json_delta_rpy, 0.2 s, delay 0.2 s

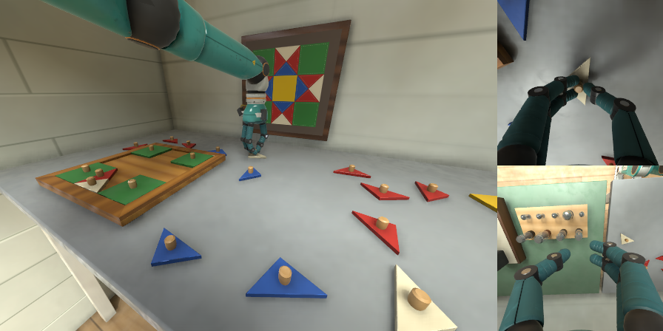R 375 -541 297, -1 0 -100, 0 100 0, 28, tips 0 -23 145, 12 22 147, -12 22 147. L 680 260 27, 0 0 -100, 92 -40 0, 6, tips 0 13 146, 12 -9 147, -12 -10 147. Base. Camera 184 41 208, 82 40 -41, 44 -90 0

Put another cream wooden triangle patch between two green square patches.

{"left": {"position": {"x": -2.7, "y": 5.4, "z": 21.3}, "rotation": {"roll": 0.0, "pitch": 0.0, "yaw": 1.2}, "grip": 0.00, "index": {"index_x": 0.0, "index_y": 1.2, "index_z": -0.2}}}
